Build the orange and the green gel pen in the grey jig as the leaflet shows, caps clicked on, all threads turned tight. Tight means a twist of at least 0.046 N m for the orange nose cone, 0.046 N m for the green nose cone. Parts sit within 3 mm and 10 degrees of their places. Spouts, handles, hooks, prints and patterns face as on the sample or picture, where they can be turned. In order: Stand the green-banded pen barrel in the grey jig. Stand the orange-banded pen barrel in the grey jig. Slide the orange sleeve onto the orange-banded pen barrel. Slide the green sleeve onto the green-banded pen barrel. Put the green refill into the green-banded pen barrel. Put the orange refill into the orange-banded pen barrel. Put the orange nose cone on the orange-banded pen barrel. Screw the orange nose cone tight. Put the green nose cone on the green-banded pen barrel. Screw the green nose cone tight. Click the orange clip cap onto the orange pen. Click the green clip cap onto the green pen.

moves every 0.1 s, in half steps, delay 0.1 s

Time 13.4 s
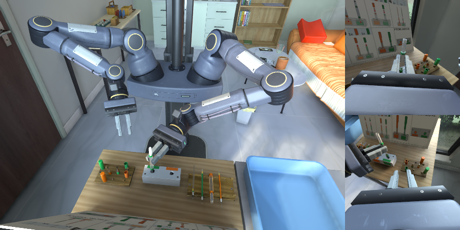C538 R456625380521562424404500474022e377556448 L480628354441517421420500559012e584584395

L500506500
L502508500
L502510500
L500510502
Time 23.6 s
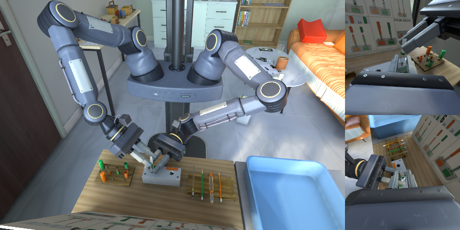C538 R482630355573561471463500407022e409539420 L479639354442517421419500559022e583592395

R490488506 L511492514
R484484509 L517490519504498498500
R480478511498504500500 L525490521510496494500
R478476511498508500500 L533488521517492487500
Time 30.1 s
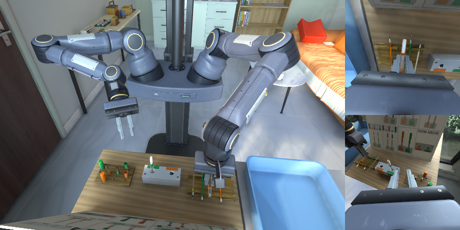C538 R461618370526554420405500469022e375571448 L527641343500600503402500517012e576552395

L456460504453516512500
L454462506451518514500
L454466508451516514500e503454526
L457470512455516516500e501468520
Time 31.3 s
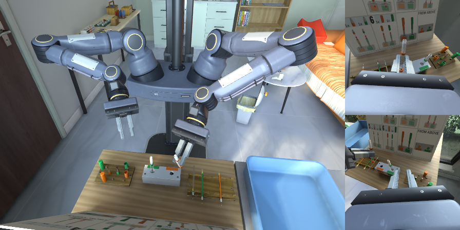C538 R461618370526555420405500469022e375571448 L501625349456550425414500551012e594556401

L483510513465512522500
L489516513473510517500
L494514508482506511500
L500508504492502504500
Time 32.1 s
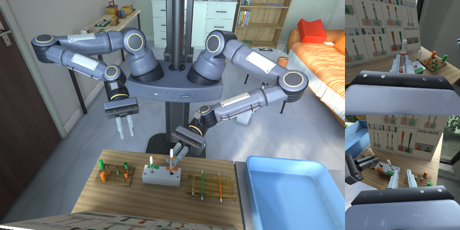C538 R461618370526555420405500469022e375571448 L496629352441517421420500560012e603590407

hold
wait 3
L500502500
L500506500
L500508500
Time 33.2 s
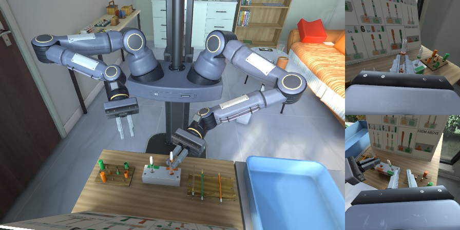C538 R461618370526555420405500469022e375571448 L496631352441517421420500560012e603592407

L500510502
L502510502
L502510502
L500510502
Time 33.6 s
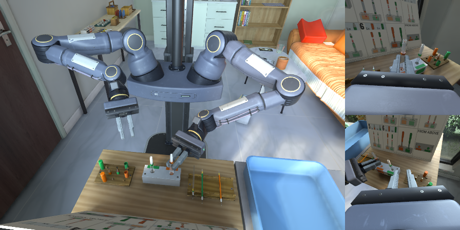C538 R461618370526554420405500469022e375571448 L496634352441517421420500560012e603594407

L500508502
L502508502
L502510502
L500510502
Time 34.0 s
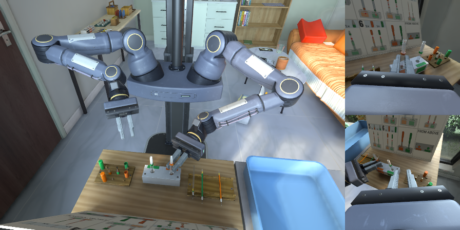C538 R461618370526554420405500469022e375571448 L496636352441517421420500560012e602596408

L500510502
L500510502e496500496
L500508502e496500496
L502508502e498504500
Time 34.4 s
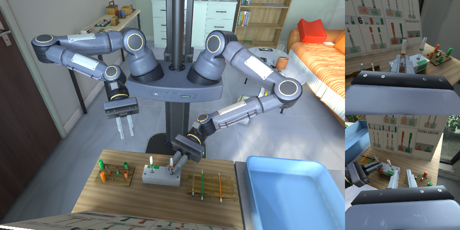C538 R461618370526555420405500469022e375571448 L496639352441517421420500560012e602598408

L502510502e498508502
L500498502500500500500
L500498502502500498500
hold
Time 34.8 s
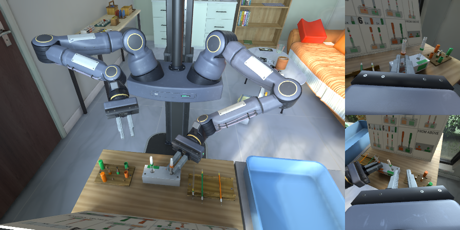C538 R461618370526555420405500469022e375571448 L496639352441516421420500560012e602599408

hold
hold
hold
L500500502500500500510
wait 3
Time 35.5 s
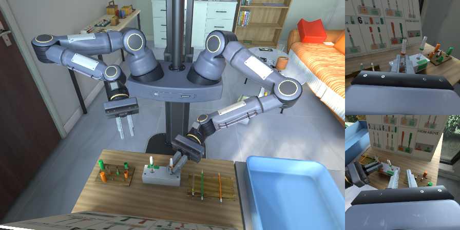C538 R461618370526554420405500469022e375571448 L496639352441517421420500560012e602598408

hold
L502498502
hold
hold
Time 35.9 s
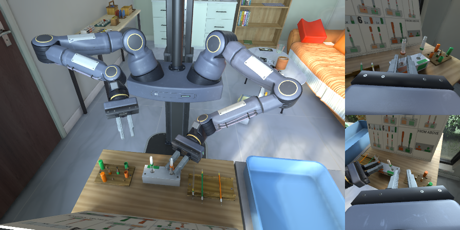C538 R461618370526554420405500469022e375571448 L496639352441517421420500560022e602598408

hold
R498508498502506500500 L502496504
R498522492504514502500 L504496506
R495544484508524502500 L509494512
R493560476512534503500 L515492517502498498500
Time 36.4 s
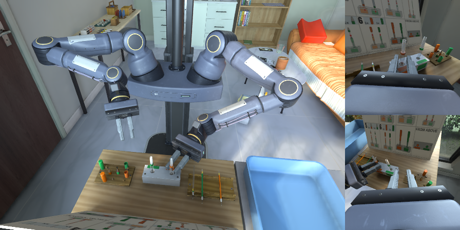C538 R460620369522556420404500474022e376574445 L496639353441517421420500560022e602597408

R493564474512536503500 L527486521506496496500
R493556478510530502500 L541482520512492491500
R495538486506520500500 L559478515521484485500
R498518492504510500500 L570476509531480481500
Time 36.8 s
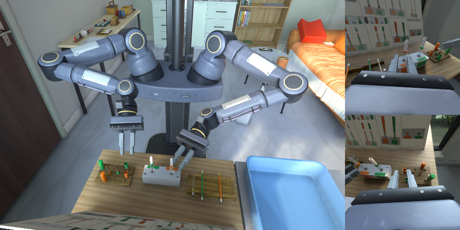C538 R459634363502563422400500498022e384585433 L502636356445523420418500557022e606591409

R498506496 L580476500537478480500
R500500500500502500500 L584476492537476480500
R500500502 L578476490535478482500
L564480491531482487500
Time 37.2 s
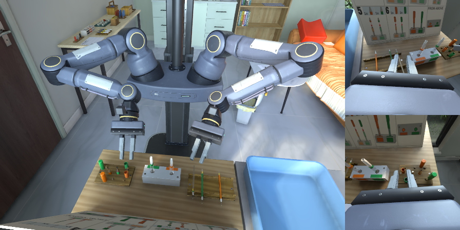C538 R458636362498564424400500503022e386587431 L517632357461547421410500544022e608562411

L546486492522486491500
L526492495514492495500
L512496497506496498500
L504498502
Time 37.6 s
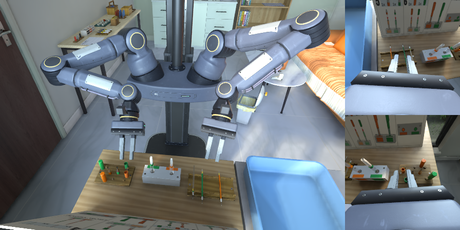C538 R458636362498564423400500503022e386587431 L530628355475566429406500533022e604542415

hold
L500498502
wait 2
R500502498 L500498502502500500500
R500508494
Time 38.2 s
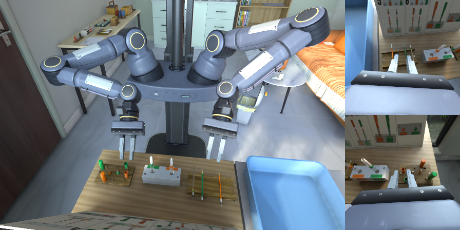C538 R458636362498564423400500503022e386587431 L530628355476566429405500532022e604542415

R499516486500500502500
R497522482
R497526480
R497528480e508524498
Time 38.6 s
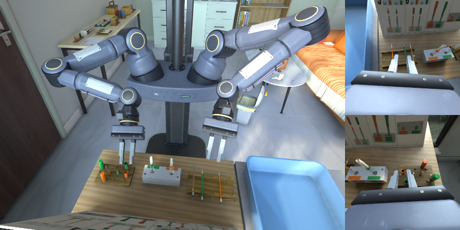C538 R458639359497564423400499503022e387588430 L530628355476567430405500532022e604541415

R499524482
R499518486
R500510492
R500506498
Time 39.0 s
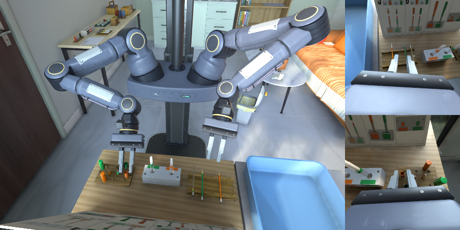C538 R458645355497564424400500503022e389592430 L530628355476567430405500532022e604541415

R500502500
hold
hold
R500498502500500500487
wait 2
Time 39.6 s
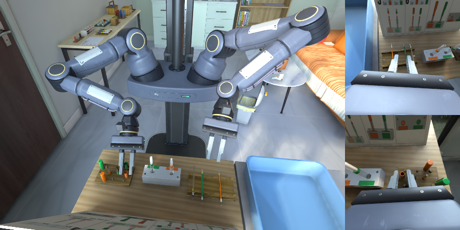C538 R458646354497564424400500503022e389593429 L530628355476567430405500532022e604541415

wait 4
R500498502500500500496
hold
hold
R500494502
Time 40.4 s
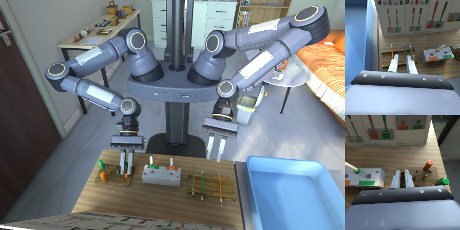C538 R458646354497565424400500503012e389593429 L530628355476567430405500532022e604541415

R500490502
R502478502
R504464502
R514446501500498498500
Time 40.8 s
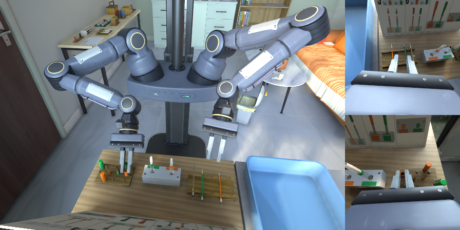C538 R458644354497564424400500503012e389591429 L530628355476567430405500532022e604541415

R528430501500496500500
R546420500500496500500
R564414499500496500500e534460458
R578420498500494500500
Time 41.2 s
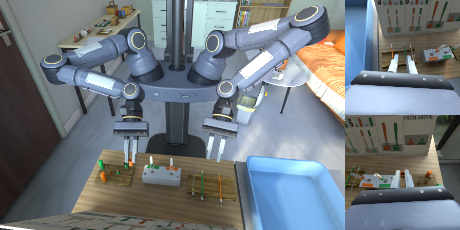C538 R466628354500564424400500500012e391582425 L530628355476567430405500532022e604541415

R586432498
R590450498498496500500
R592466498498494500500
R582492498 L500498502
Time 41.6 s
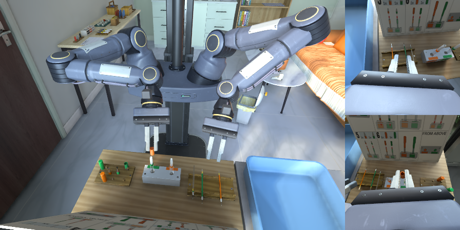C538 R485614353503564423400500497012e404575413 L531628355476567430405500532022e604541415

R562510499500496500500e555516471
R538518500
R516516501
R504512502
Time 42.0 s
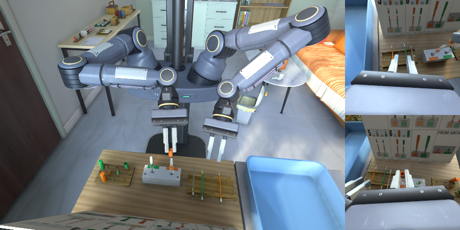C538 R496616353504564424400500494012e416576407 L531628355476567430405500532022e604541415

R500508502
R498506502
R498504502
hold
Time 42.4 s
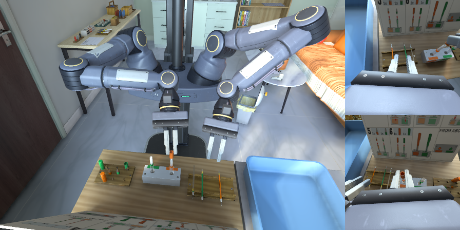C538 R497618352504564423400500494012e417577406 L531628355476567430405500532022e604541415

R500500502
hold
hold
R498500502
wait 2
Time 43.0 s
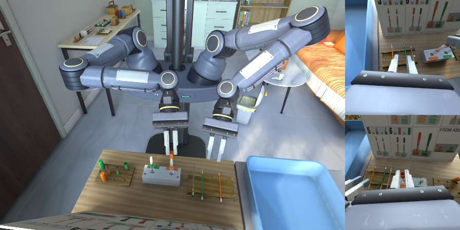C538 R497619352504564424400500494012e417578406 L531628355476567430405500532022e604541415

hold
hold
hold
R498498502
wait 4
R500500502
R500504500
R500508500
R498510500
